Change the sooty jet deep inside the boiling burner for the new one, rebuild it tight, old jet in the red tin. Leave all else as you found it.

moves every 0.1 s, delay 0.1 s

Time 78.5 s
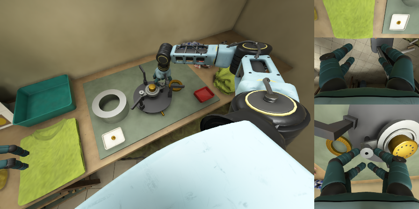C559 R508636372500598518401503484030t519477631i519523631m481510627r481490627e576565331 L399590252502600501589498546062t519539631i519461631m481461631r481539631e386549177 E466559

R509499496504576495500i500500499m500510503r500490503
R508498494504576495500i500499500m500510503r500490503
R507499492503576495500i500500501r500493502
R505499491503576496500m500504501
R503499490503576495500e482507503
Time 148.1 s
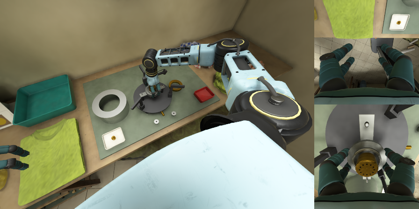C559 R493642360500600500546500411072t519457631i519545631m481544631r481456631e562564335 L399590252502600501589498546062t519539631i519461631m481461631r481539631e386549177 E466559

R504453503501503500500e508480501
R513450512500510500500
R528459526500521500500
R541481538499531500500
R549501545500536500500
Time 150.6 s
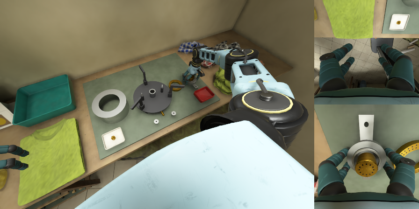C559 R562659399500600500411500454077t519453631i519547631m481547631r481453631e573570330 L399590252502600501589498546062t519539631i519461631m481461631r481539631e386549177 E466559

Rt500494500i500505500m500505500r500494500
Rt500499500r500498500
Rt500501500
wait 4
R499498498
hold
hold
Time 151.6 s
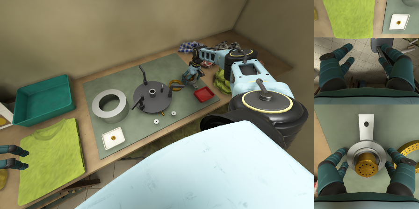C559 R562659399500600500411500454093t519446631i519554631m481554631r481446631e573570330 L399590252502600501589498546062t519539631i519461631m481461631r481539631e386549177 E466559

hold
R500483499
R499466498500501500500
R493446497500503500500
R484436494500507500500t500506500i500495500m500495500r500505500e522470495
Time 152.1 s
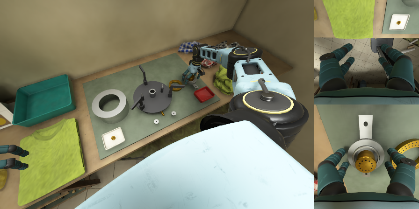C559 R561655398500600500411500454093t519446631i519554631m481554631r481446631e575568330 L399590252502600501589498546062t519539631i519461631m481461631r481539631e386549177 E466559

R466439490500513500500t500512500i500489500m500489500r500511500
R450450486500519500500t500512500i500489500m500489500r500511500
R435468483499524500500t500512500i500489500m500489500r500511500
R428482480499527500500t500512500i500489500m500489500r500511500
R425491475499529501500t500512500i500489500m500489500r500511500
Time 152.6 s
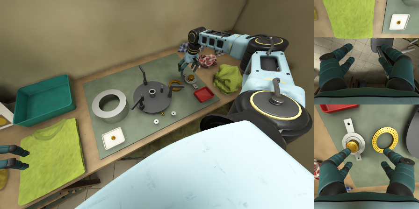C559 R547633395500600501404501472068t519459631i519543632m481543631r481457631e581559329 L399590252502600501589498546062t519539631i519461631m481461631r481539631e386549177 E466559

R426494470500530501500t500505500i500489500m500489500r500511500e478500511
R430495462500530501500t500505500i500495500m500495500r500505500e481498509
R434496456500530500500i500494500m500495500r500505500
R438496451500530501500t500505499i500494499m500494499r500506499
R441498447499530501500t500511498i500483496m500483496r500517496
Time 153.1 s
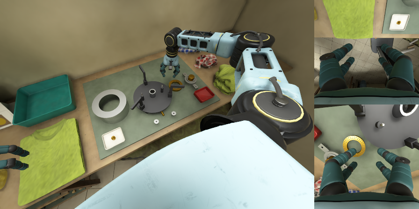C559 R517630382501600501401501514044t519471631i519531632m481531631r481469632e573558333 L399590252502600501589498546062t519539631i519461631m481461631r481539631e386549177 E466559

R446507447499528501500t500500501i500499500m500498500r500501500
R452518451499525501500t500497501
R467527464500518501500r500494501
R481530479500511501500
R493523490m500502500
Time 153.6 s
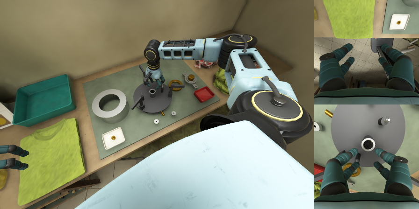C559 R495634362501600501413500550038t519473631i519527631m481526631r481473631e565562335 L399590252502600501589498546062t519539631i519461631m481461631r481539631e386549177 E466559

hold
hold
hold
hold
hold
hold
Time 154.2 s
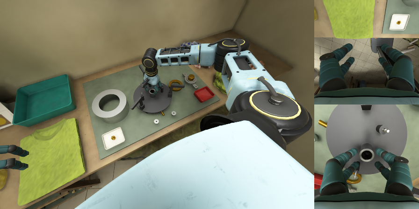C559 R493640360500600500416500554039t519472631i519528631m481528631r481472631e563564335 L399590252502600501589498546062t519539631i519461631m481461631r481539631e386549177 E466559

R501500501
hold
hold
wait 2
R501504499
R501510498e495500501
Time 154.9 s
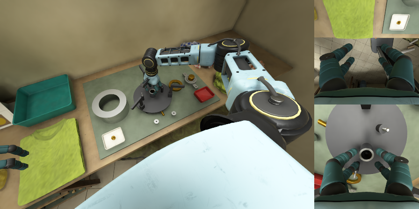C559 R493640360500600500416500554039t519472631i519528631m481528631r481472631e563564335 L399590252502600501589498546062t519539631i519461631m481461631r481539631e386549177 E466559

R501514498e496503500
R501514499e496503500
R501510499
R501506499
hold
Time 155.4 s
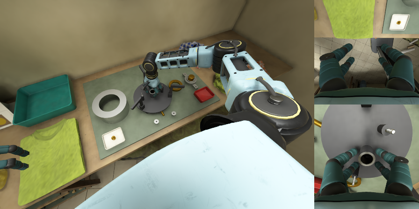C559 R493646360500600500416500554039t519472631i519528631m481528631r481472631e561566335 L399590252502600501589498546062t519539631i519461631m481461631r481539631e386549177 E466559

hold
hold
Rt500512500i500487500m500488500r500511500
Rr500512500
Rt500505499i500495499m500492500r500508500
Rt500506498i500491497m500491498r500508498
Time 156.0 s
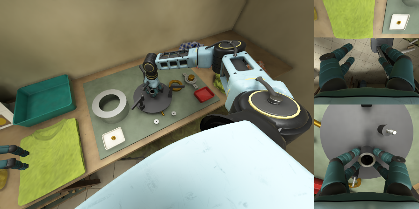C559 R493646360500600500416500554023t519481632i519520632m481521631r481479631e561566335 L399590252502600501589498546062t519539631i519461631m481461631r481539631e386549177 E466559

Rt500513495i500480491m500481492r500518492
Rt500518492i500473487m500473487r500526487
Rt500516493
Rm500476488
Rt499514494r500523489
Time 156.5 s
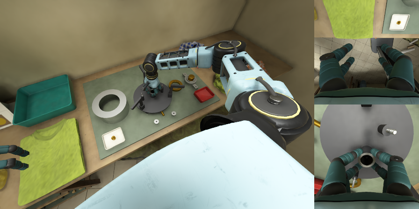C559 R493646360500600500416500554014t519485630i519516630m481516630r481484630e561566335 L399590252502600501589498546062t519539631i519461631m481461631r481539631e386549177 E466559

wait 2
R501489500
R501478499500501500500
R502464496500505500500
R505456490500512500500
R511463478500530500500t499516493i500473486m500474486r500526487
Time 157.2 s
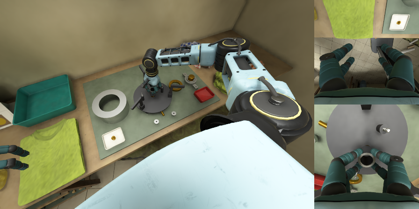C559 R493639359500600500417500556014t519485630i519516630m481516630r481484630e563564335 L399590252502600501589498546062t519539631i519461631m481461631r481539631e386549177 E466559

R518478465500548500500t499517492i500472485m500472485r500528486
R523494456499561500500e527495491
R525506453499564500500r500527486
R521522459499556500500
R516535469499543500500
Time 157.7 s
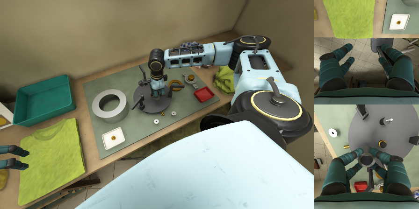C559 R501633345500600501474499597014t519485629i519515630m481516630r481484630e573561333 L399590252502600501589498546062t519539631i519461631m481461631r481539631e386549177 E466559

R510538481499526500500
R505531491
R502519496
R501510498t500513495i500478490m500479490r500521491
Rt500504498i500492497m500492497r500507497
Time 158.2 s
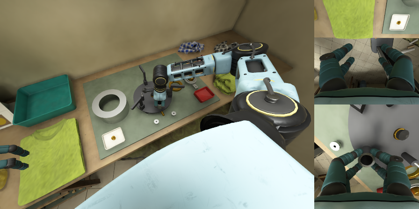C559 R504646339500600500505500600014t519485629i519515630m481516630r481484630e576565331 L399590252502600501589498546062t519539631i519461631m481461631r481539631e386549177 E466559

Rt500499500i500501500m500501500r500499500
Rt500497500i500503500m500503500r500497500
Rt500496500i500505500m500505500r500496500
Rt499491500i500510500m500509500r500491500
Rt499490501i500510500m500509500r500490500
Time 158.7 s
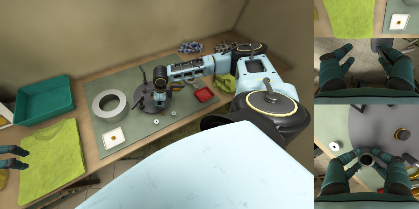C559 R504647339500600500504500600023t519480630i519520630m481520630r481479630e576565331 L399590252502600501589498546062t519539631i519461631m481461631r481539631e386549177 E466559

Rt499494501i500506501m500506501r500495501
Rt500498501m500502501
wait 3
R500485500500501500500
R499473501500505499500t500505500i500494500m500494500r500505500
R495471509500522496500
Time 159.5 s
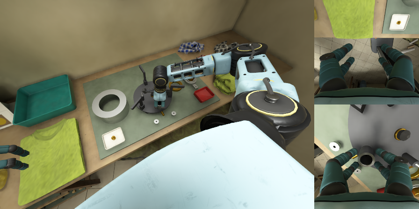C559 R504646339500600500505500600038t519473631i519527631m481527631r481473631e576565331 L399590252502600501589498546062t519539631i519461631m481461631r481539631e386549177 E466559

R490479518498541493500t500501500i500498500m500498500r500501500
R485493525496556491500t500506498i500490497m500490497r500510497e468503512
R482503528495562491500t500501500i500499500m500498500r500501500e463506512
R482509529494564491500t500505499i500492498m500491498r500508498e465508509
R484511528493563493500t500499501i500503501m500503501r500498501e468511506
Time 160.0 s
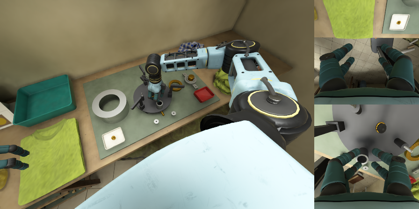C559 R500639346508600494557501582023t519480630i519519630m481518630r481480630e568565334 L399590253502600501589498546062t519539631i519461631m481461631r481539631e386549177 E466559

R487510524493556495500e476510503
R491508519494544497500i500504501
R494505511496527499500
R498502505499513500500
R500501501
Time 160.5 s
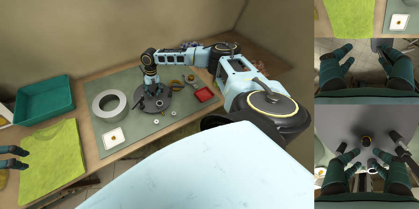C559 R494642355505597478598500522026t519479631i519521631m481521631r481479631e558568335 L399590252502600501589498546062t519539631i519461631m481461631r481539631e386549177 E466559

R501500500501501500500
hold
hold
R501506500
R501513500
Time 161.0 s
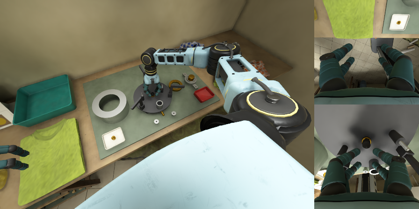C559 R494643356504597478598500518026t519479631i519521631m481521631r481479631e558568335 L399590252502600501589498546062t519539631i519461631m481461631r481539631e386549177 E466559

R501518500
R500518499
R500514499
hold
R501503499
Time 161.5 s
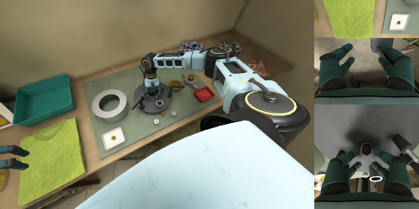C559 R494649356504597478598500518026t519479631i519521631m481521631r481479631e556571335 L399590252502600501589498546062t519539631i519461631m481461631r481539631e386549177 E466559

hold
Rt500506500i500494500m500495500r500506500
Rt500510500i500490500r500510500
Rt500505500i500495500m500495500r500505500
Rt500499500i500500499m500495500r500505500
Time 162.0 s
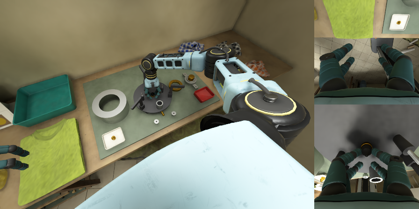C559 R494650356504598478598500518017t519484632i519517632m481517631r481485631e556572335 L399590252502600501589498546062t519539631i519461631m481461631r481539631e386549177 E466559

Rt500499499i500500499m500495500r500503500
Rt500509497i500488496m500491497r500509497
Rt500522491i500470486m500474486r500526486
Rt500531482i500457471m500463471r500537471
Rt500532480i500456467m500466472r500534471
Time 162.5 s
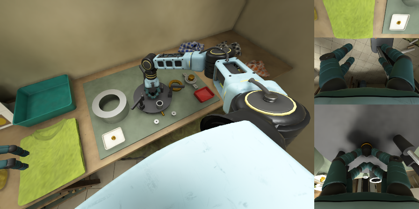C559 R494650356504597478598500518014t519485631i519515631m481506628r481495628e556572335 L399590252502600501589498546062t519539631i519461631m481461631r481539631e386549177 E466559

Rt500530482i500458469m500469475r500531475
Rt500529483i500458470m500470476r500530476
hold
Rm500470477
R501499500i500459471r500529477
Rt499528484
R501499500500499500500m500471477
R502499500500496500500
R502499500500491500500
R503499500500485500500
R504499501500478500500
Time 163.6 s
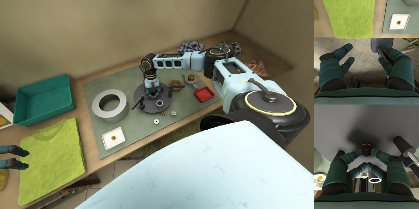C559 R494650356506597478597500524013t518486630i519515631m481505627r481496627e556572335 L399590252502600501589498546062t519539631i519461631m481461631r481539631e386549177 E466559

R505499501500469500500
R506499503500458501500e492496502
R507499504500445501500e491494503
R507499506500436500500t500524488i500464478m500476484r500524484e491493503
R506499507500431500500t500519492i500471485m500483490r500517490e492493503
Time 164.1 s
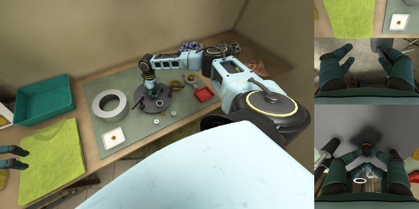C559 R496650357516597484570500572013t518486630i519515631m481505628r481496627e553571335 L399590252502600501589498546062t519539631i519461631m481461631r481539631e386549177 E466559

R504499508500429500500t500516494i500476489m500488493r500513493
R502499509500428500500t500513495i500479491m500491495r500509495
R500499509500428500500t500511496i500483493m500494497r500506497
R499499509500429500500t500510497i500485495m500496498r500504498
R497499508500429500500t500509497i500487495m500497499r500502499e510491501
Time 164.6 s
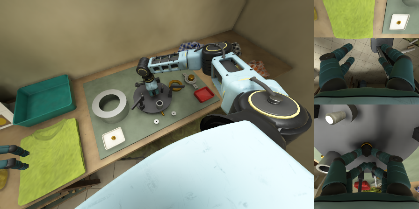C559 R497650361522597506475500597015t518485631i519516631m481507628r481495628e553568336 L399590252502600501589498546062t519539631i519461631m481461631r481539631e386549177 E466559

R495499507500429500500t500508497i500488496m500498499r500502499e511490501
R494499505500429500500i500490497m500499500r500501500e511490501
R493499504500429500500t500507498i500491497m500501500r500499500
R492499502500429500500
R492500500500429500500t500506498i500491497
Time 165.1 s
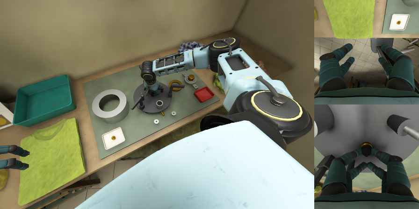C559 R494650364506597522404500528016t519484631i519516631m481508629r481493628e558564336 L399590252502600501589498546062t519539631i519461631m481461631r481539631e386549177 E466559

R492500498500429500500i500492497
R492500496500429500500t500507498i500491497e513493498
R493499495500429500500i500490497m500499500r500501500e509493499
R494499493500429500500t500508497i500489496m500498499r500502499e507495499
R496500492500429500500e505498499
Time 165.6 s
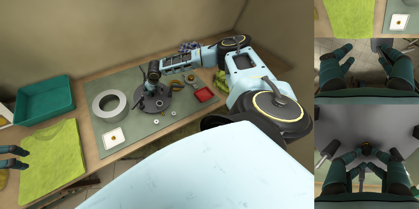C559 R490650363485598516427500432016t519484631i519516631m481508628r481493628e564562335 L399590252502600501589498546062t519539631i519461631m481461631r481539631e386549177 E466559

R497499491500428500500r500501500e501498500
R499499491500428501500t500507498i500490496m500499500e497499501
R501499491500428501500t500508498i500489496m500498500r500502500
R503499491500428501500
R504500491501428500500
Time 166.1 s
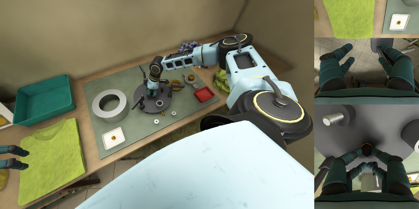C559 R489650359478598495520500402016t519484631i519516631m481508629r481494628e564561336 L399590252502600501589498546062t519539631i519461631m481461631r481539631e386549177 E466559

R504500494500454500500t500504498i500494498m500499499r500501499
R501500499500499500500t500500499i500499500m500500499r500499500
R499500504500542500500t500498500i500502500m500502500r500497500e506497499
R498499507501566500500t500496500i500504500m500505500r500495500e509493499
R499499508501574501500t500495500i500505500m500508501r500491501e508493499
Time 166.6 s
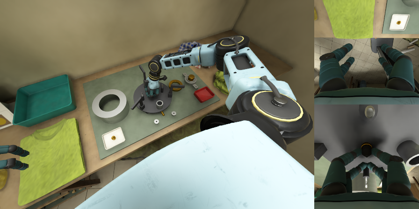C559 R489650358480598491540500408019t519482631i519518632m481509628r481492629e563563336 L399590252502600501589498546062t519539631i519461631m481461631r481539631e386549177 E466559

R501499509501576501500t500496500m500509502r500491502e506496499
R502499508500577501500t500499500i500501500m500507502r500492502e501497500
R504499508500578501500m500505502
R506499507500578501500m500503501r500496501
R508500505500577500500
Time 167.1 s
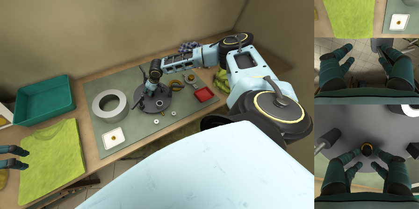C559 R490650363483598514436500423026t519479631i519522632m481519631r481482631e565561335 L399590252502600501589498546062t519539631i519461631m481461631r481539631e386549177 E466559

R509500503500577500500
R510499501501577500500m500501500e482506503
R510499499501578500500e480505503
R510499498501577500500
R509499495501577500500
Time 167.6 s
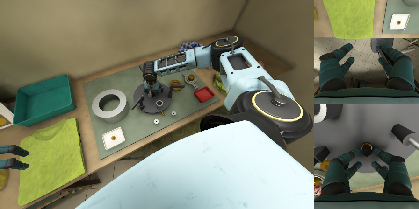C559 R494650364505598522403500523026t519479631i519521632m481520631r481480631e559563336 L399590252502600501589498546062t519539631i519461631m481461631r481539631e386549177 E466559

R508500493500577500500
R507500491500577500500e484509500
R505500490500577500500e486507500
R502499490501577500500
R501499490501577500500
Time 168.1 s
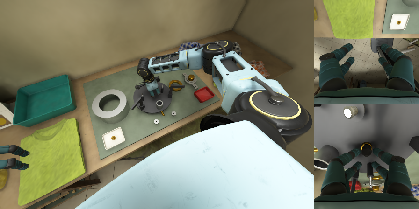C559 R497650361522597505478500598026t519479631i519521632m481520631r481480631e553567336 L399590252502600501589498546062t519539631i519461631m481461631r481539631e386549177 E466559

R499500490500577500500
R497500491500576500500e501507498
R495500492500576500500e505505498
R494499493500576500500e510503498
R494499495500564500500
